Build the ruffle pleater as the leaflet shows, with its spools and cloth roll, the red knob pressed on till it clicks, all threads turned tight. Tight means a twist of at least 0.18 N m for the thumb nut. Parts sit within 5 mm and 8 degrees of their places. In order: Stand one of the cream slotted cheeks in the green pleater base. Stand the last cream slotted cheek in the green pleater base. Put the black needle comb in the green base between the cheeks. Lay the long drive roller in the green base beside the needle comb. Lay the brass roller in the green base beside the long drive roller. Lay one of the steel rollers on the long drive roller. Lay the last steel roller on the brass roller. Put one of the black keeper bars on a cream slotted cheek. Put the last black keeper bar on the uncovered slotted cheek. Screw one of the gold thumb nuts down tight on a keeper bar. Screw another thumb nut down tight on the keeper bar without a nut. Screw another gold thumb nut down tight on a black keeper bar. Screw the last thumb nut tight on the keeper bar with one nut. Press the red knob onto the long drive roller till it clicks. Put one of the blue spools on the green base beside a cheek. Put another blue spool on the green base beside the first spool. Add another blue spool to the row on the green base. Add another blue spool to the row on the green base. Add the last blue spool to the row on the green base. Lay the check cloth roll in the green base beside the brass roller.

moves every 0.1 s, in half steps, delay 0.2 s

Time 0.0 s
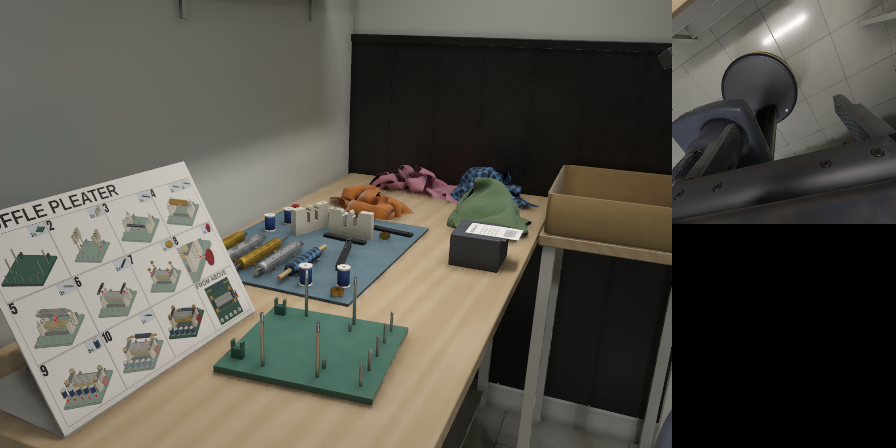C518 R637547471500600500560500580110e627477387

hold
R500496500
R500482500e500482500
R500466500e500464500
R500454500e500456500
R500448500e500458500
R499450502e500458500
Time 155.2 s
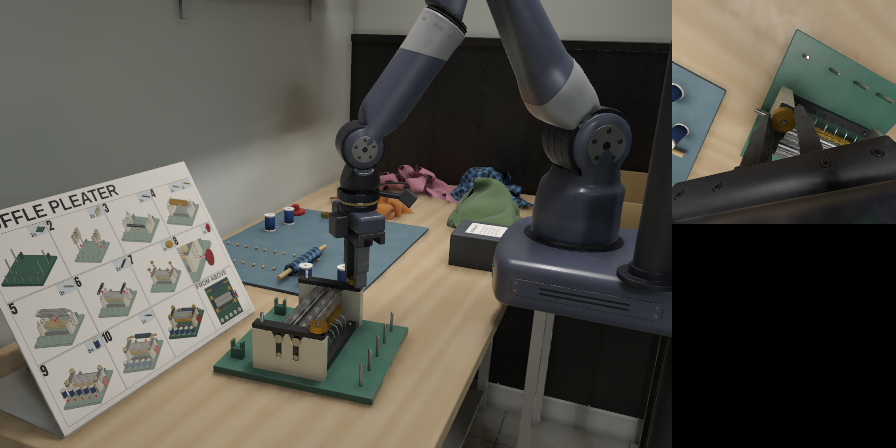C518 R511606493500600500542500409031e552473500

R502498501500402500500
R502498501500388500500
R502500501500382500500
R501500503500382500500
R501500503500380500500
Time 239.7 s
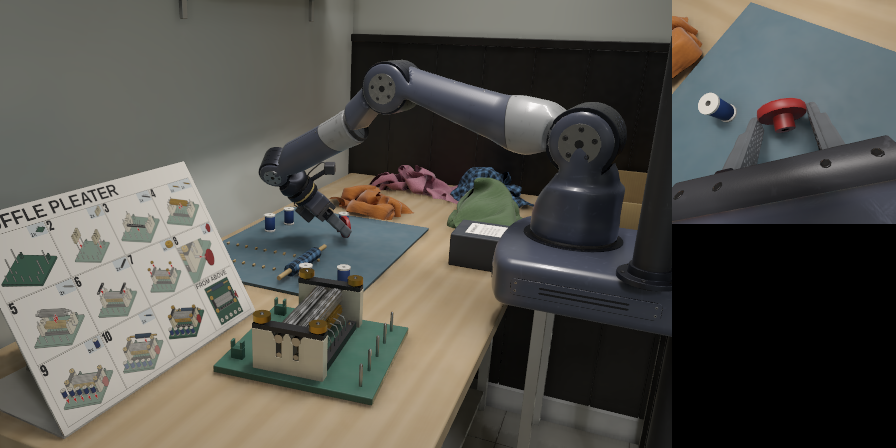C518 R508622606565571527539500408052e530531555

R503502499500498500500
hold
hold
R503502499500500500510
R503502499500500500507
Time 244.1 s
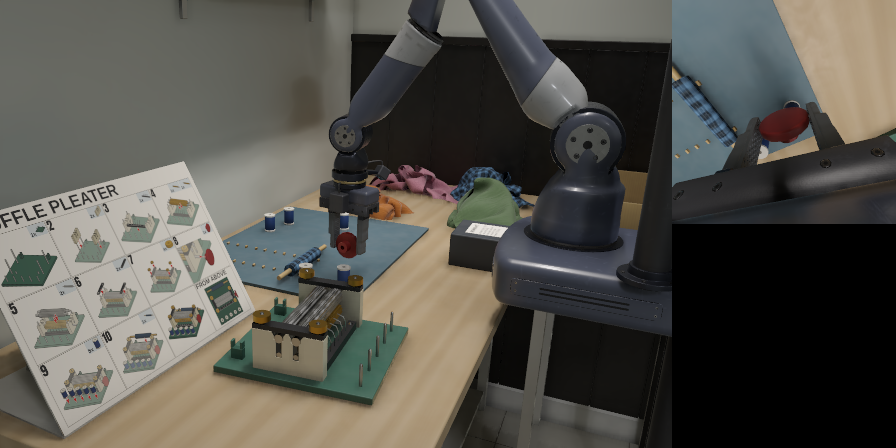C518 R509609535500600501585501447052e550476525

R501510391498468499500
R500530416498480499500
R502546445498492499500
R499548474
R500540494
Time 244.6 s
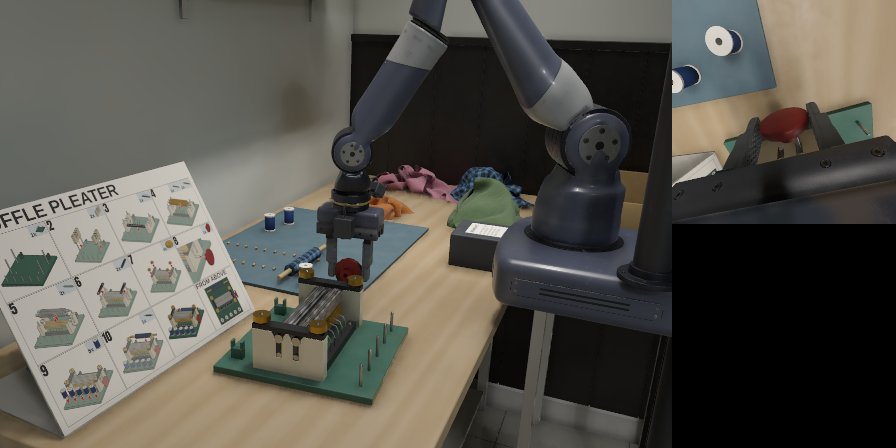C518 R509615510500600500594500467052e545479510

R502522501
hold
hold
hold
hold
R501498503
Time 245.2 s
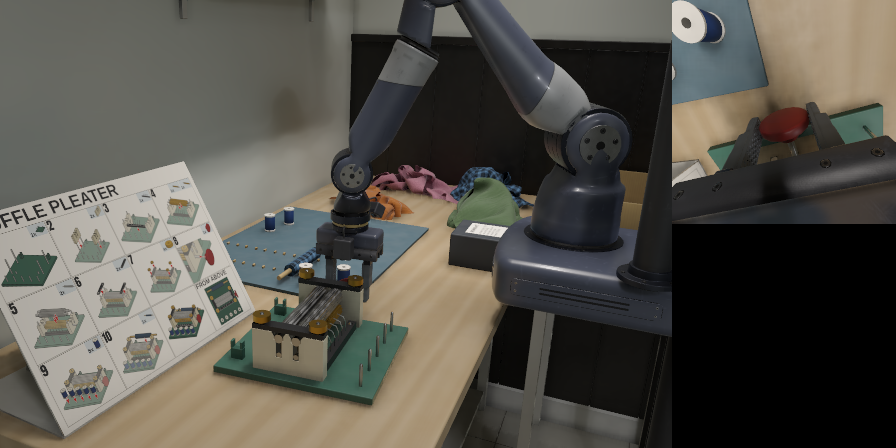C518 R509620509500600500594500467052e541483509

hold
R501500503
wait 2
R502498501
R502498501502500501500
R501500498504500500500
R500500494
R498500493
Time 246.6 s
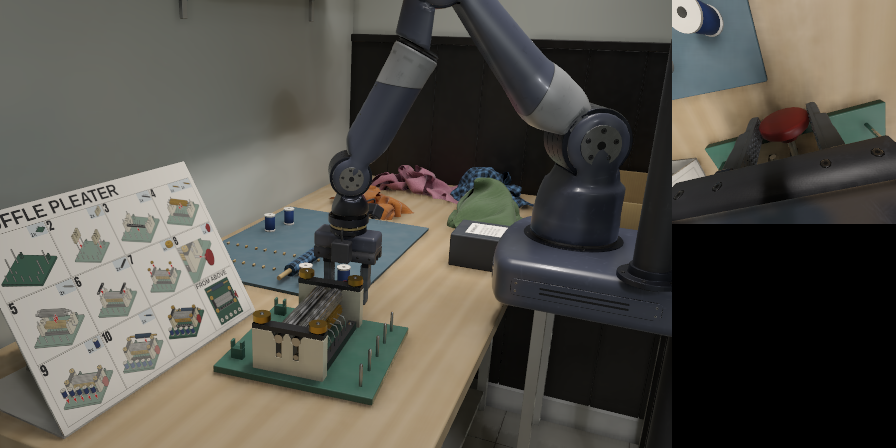C518 R508621507501600502594500467052e540483507

R498498489
R498498489
R497498490
R496498488
R497498486
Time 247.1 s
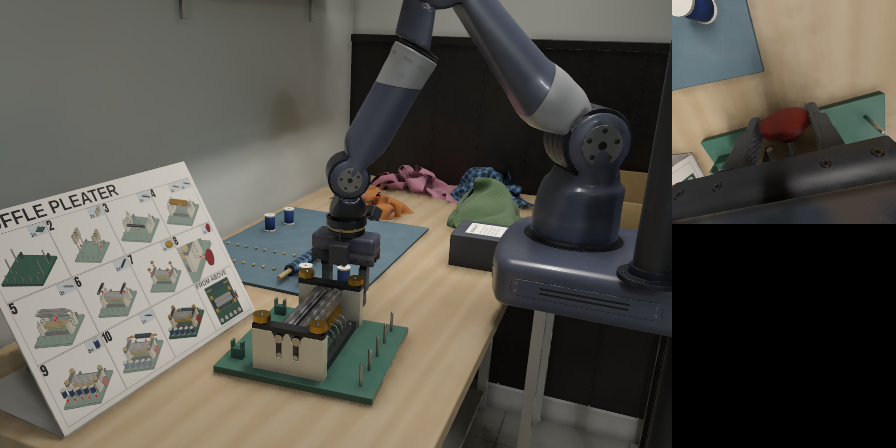C518 R507621504501600502594500467052e540483505

R496498483
R493498485
R493498485
hold
R494498487
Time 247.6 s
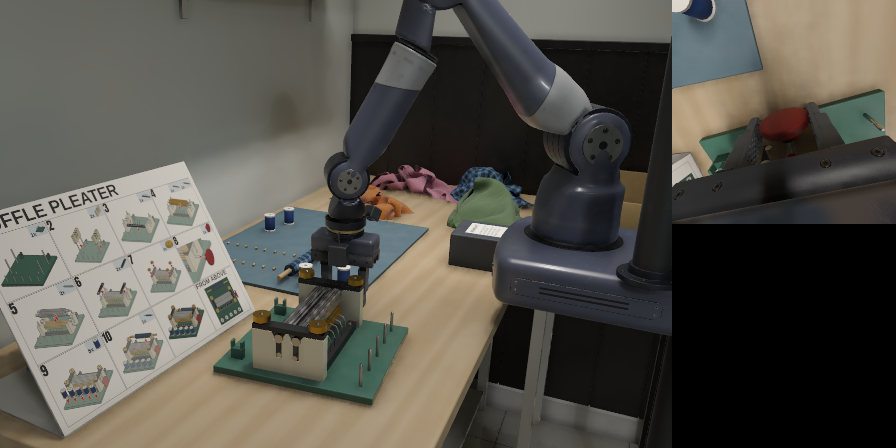C518 R507621504501600503594500467052e540484504

R498498495
R500498500
R502498507497498501500
R503498510
R505498510
R505498508
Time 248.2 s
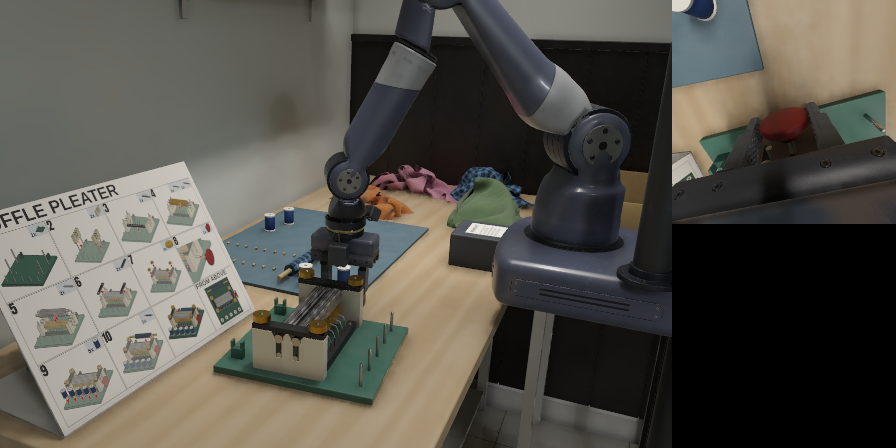C518 R507621504501600502595500468052e540484505

hold
hold
R504498501
R501498498500500500510
R501498498
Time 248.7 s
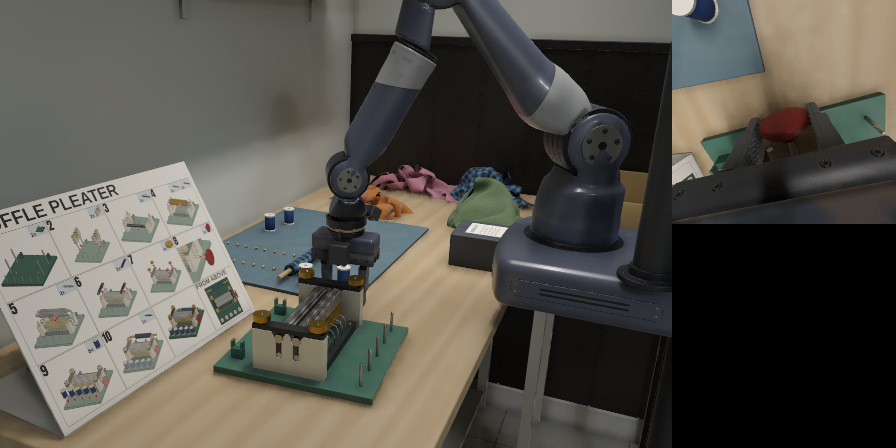C518 R507621504501600502595500468052e540483506

hold
hold
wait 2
R502482501
R502464501
R504442501
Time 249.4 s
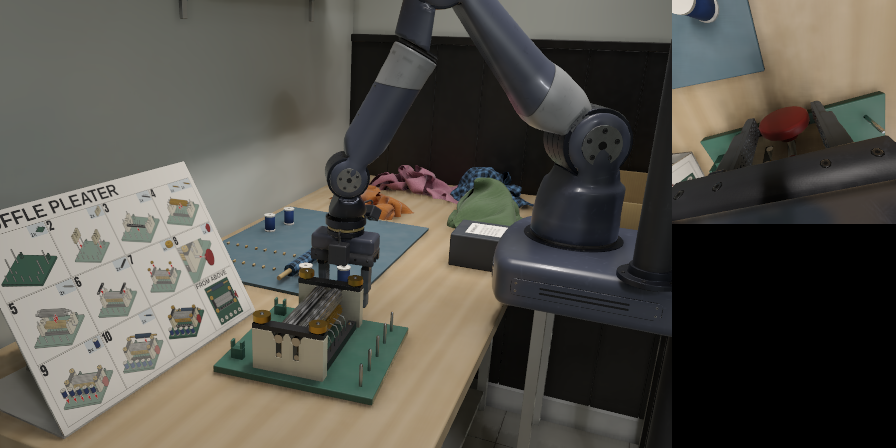C518 R507620504501600502595500468062e541482506

R503428508500500500481
R502442539500502500500
R501470575498504499500
R502494603497506501500
R500510613497506501500
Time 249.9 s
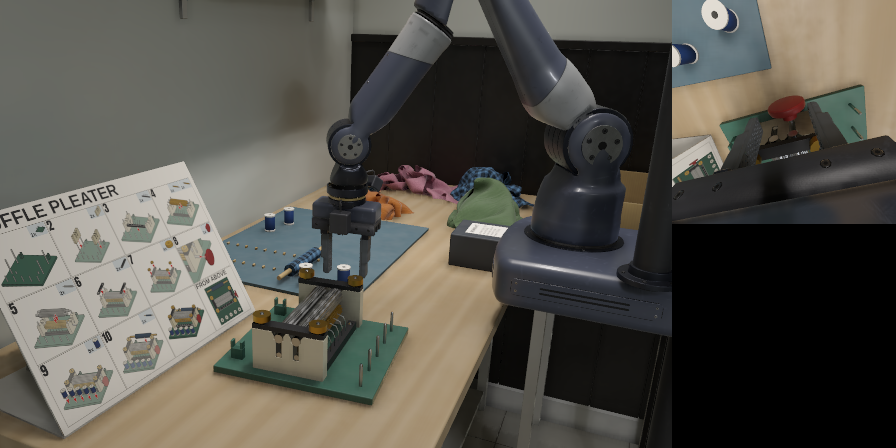C518 R507606510501600502594500467046e551474511

R502520603500504500500
R502526584500504500500
R502530550
R500530522
R500518504
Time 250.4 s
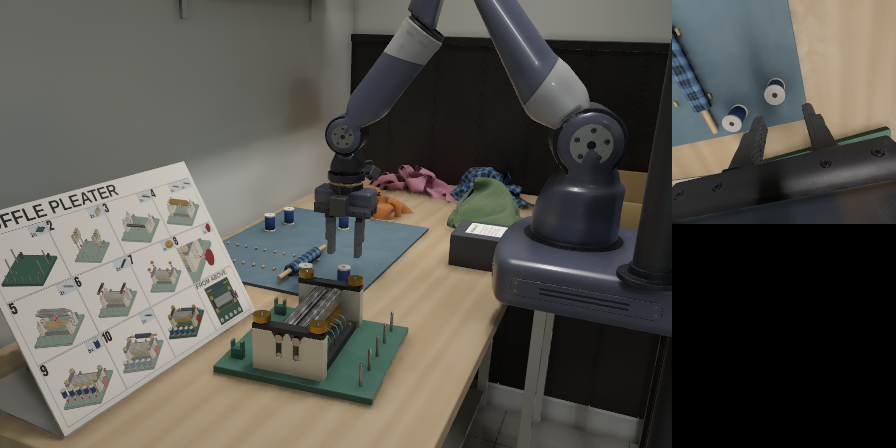C518 R507610536500600499593499463043e548478526

hold
hold
hold
R500510500
R499524502
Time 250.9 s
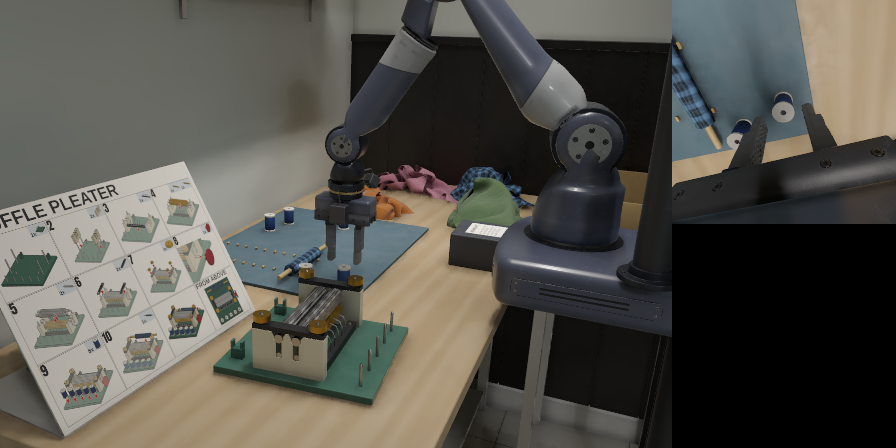C518 R507614537500600500593500463043e546480527

R499532502
R502534501
R503530499
R503522499
R502510501499500502500
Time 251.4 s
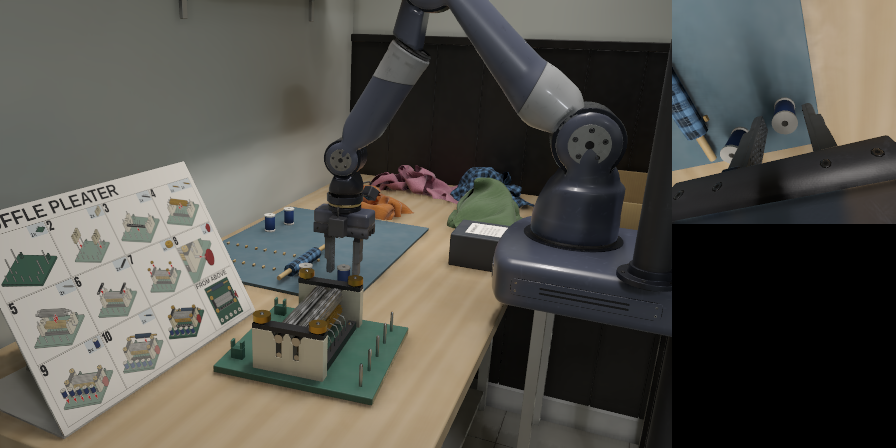C518 R507622537500600500593500463043e541485528

hold
hold
R502498501500500500494
hold
R502498501500500500494
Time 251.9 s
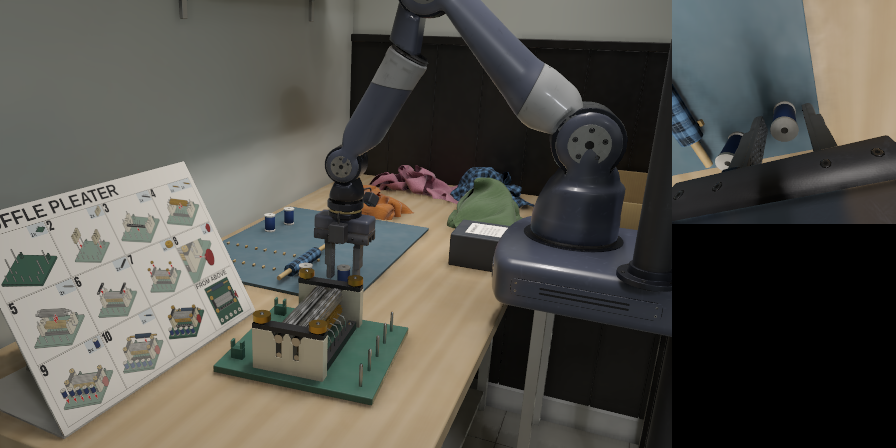C518 R507623537500600500593500463038e540486529

hold
R502500501500500500494
hold
R503498499500500500494
hold
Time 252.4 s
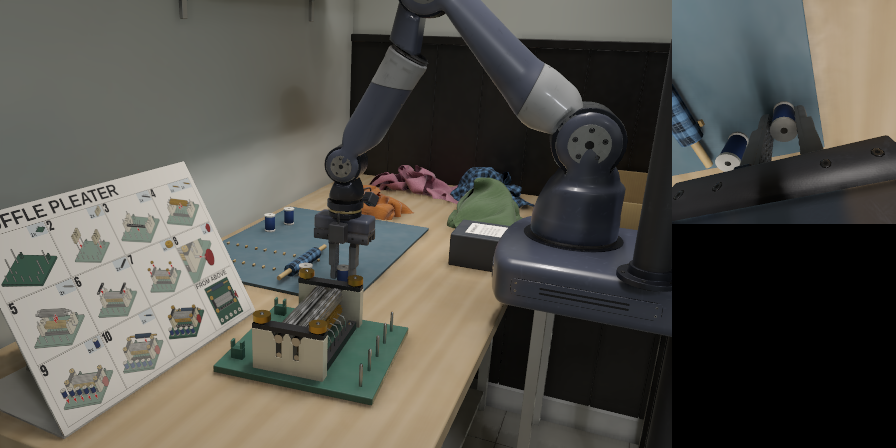C518 R507623537500600500593500463026e540486529

R502500501500500500494
hold
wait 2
R502482501
R503462499
R502438494
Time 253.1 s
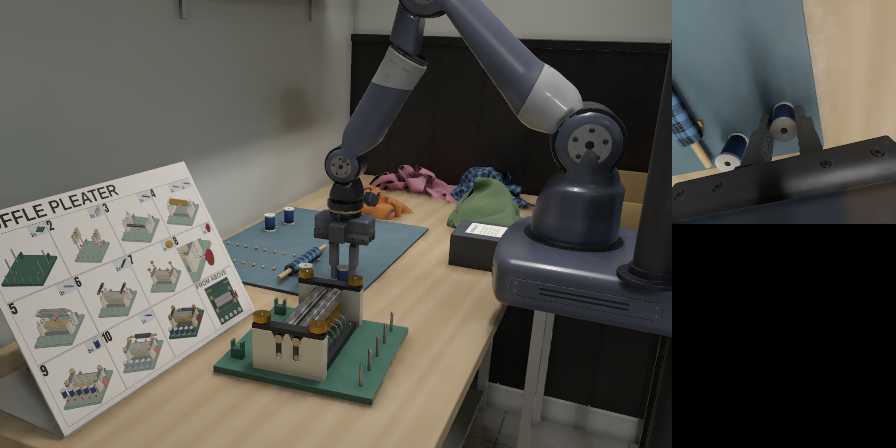C518 R507622537500600500593500463026e541485528

R502422488
R503416475500498500500
R505422457500492500500
R507438426500480500500
R509460397500468500500
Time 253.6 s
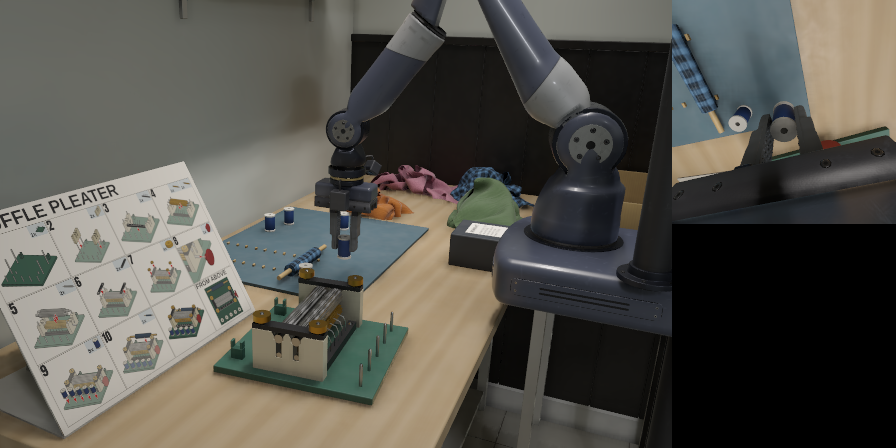C518 R507602532500600500594500465026e554472521

R509482379498464499500
R509494375498466499500
R509500373498466499500
R509502373498466499500
R509502373498466499500
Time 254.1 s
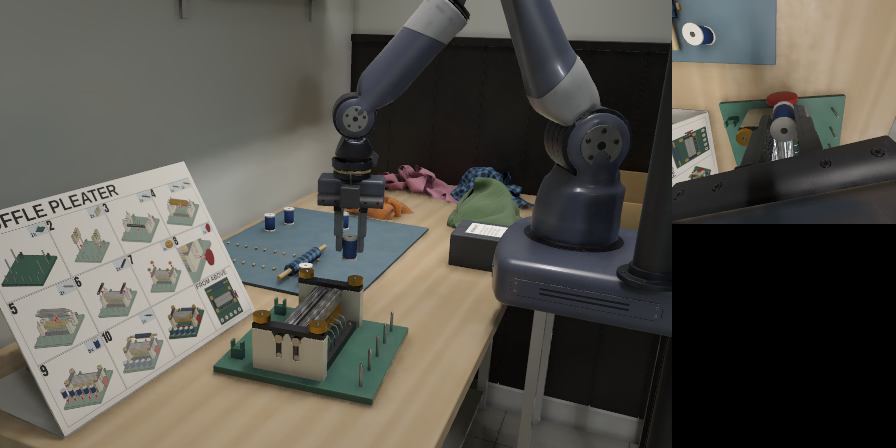C518 R509596499500600500600500496026e559468505

R509500373498468499500
R508500372497468501500
R507504374497466501500
R507512381498462499500
R507522391498464499500
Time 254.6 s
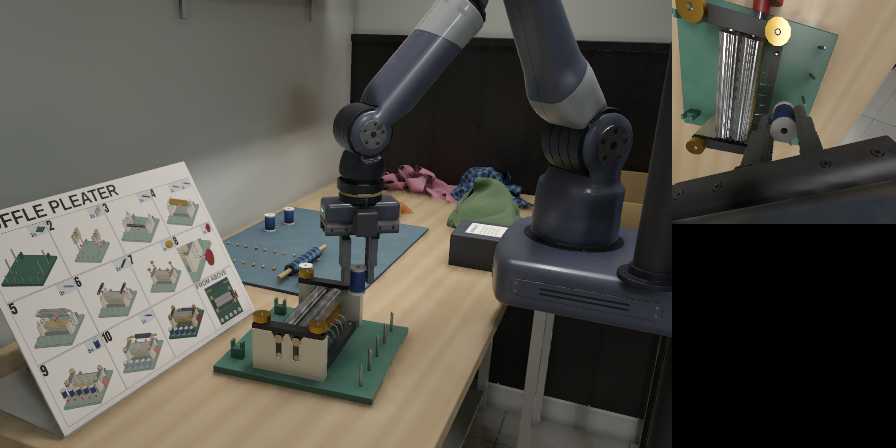C518 R512597464500600500596500527026e559471487

R506538417498478499500
R505550448
R501552475
R500542494
R501522503
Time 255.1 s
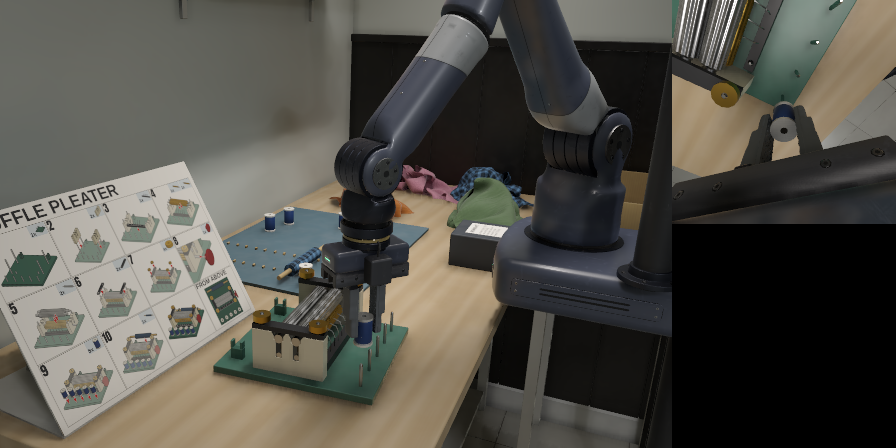C518 R513608445501600500590499543026e554480474

R501506503
hold
R502498501500498500500
hold
hold
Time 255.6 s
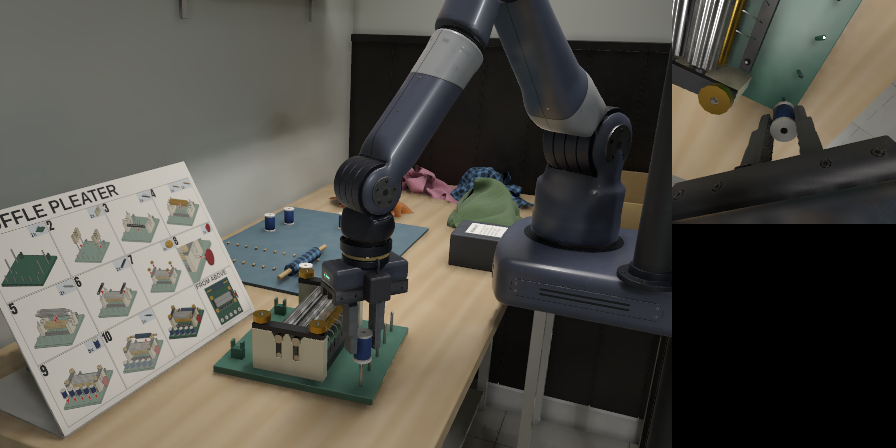C518 R513611445501600500590500544026e553482473

R499502502
R497506501501502503500
R499508502
R501508503500500500500
R501508503
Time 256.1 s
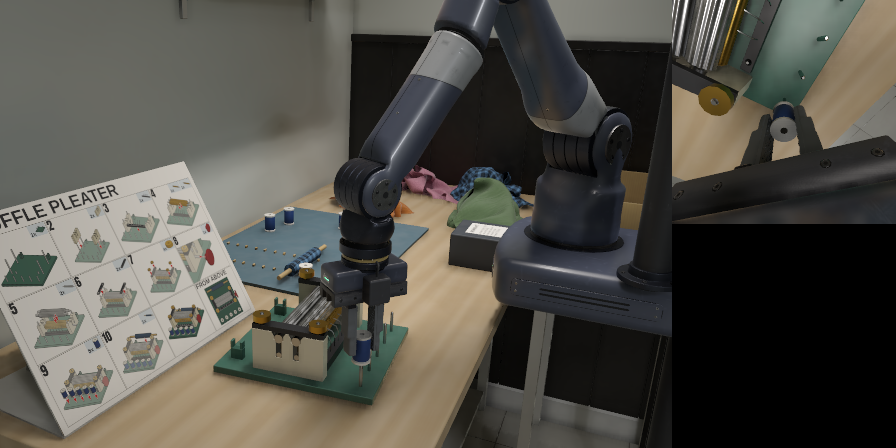C518 R513612445500600500590500543026e553482472

R502510501
R502514501
R502516501
R499520502
R501524503
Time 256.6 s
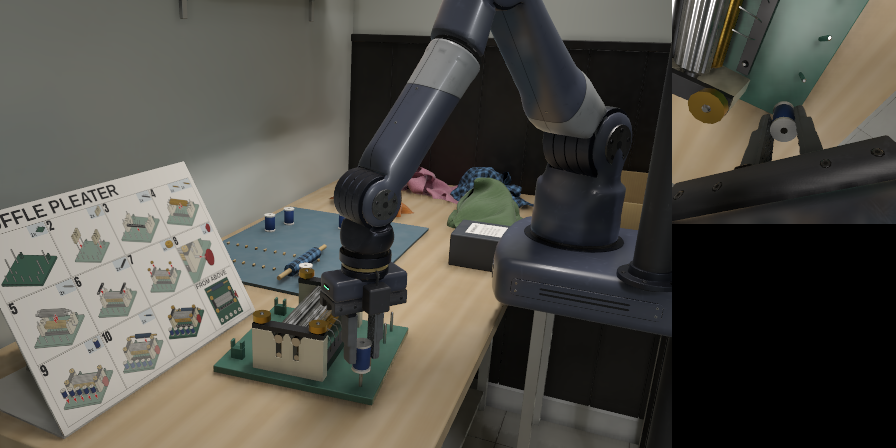C518 R513615445500600500590500544026e551485471

R502522501
R502518501
R500514500
R500508500
hold
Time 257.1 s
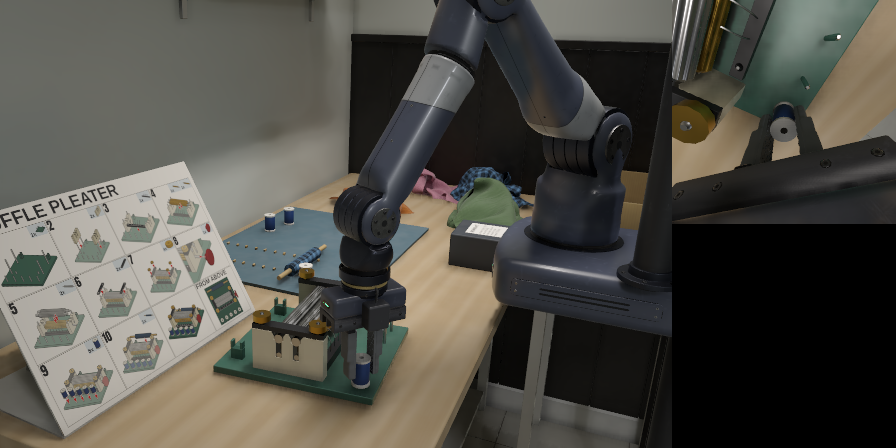C518 R513621445500600500590500544026e548489469

hold
R501500503500500500511
hold
hold
hold
hold
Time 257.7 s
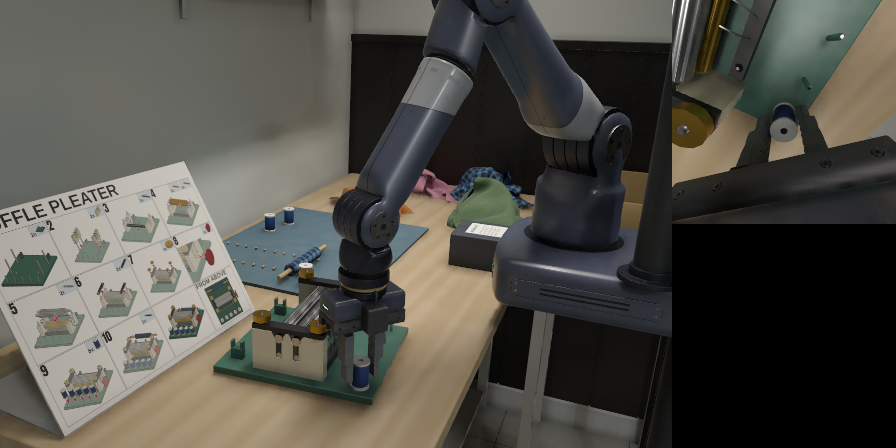C518 R513622445500600500590500544037e548489469

hold
R502480501
R502460501
R500436504
R500418511
R496410522500502500500
R493416536500504500506
